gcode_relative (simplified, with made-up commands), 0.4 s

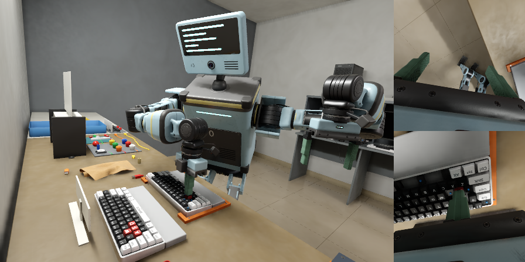R 497 55 50, -1 1 -100, 47 88 0, 0. L 401 432 208, 1 0 -100, 34 -94 0, 110. Base. Camera 1053 303 375, -90 -39 -20, -41 91 9

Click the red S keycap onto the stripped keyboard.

T1 G91 G1 X-0.5 Y0.3 Z-16.3
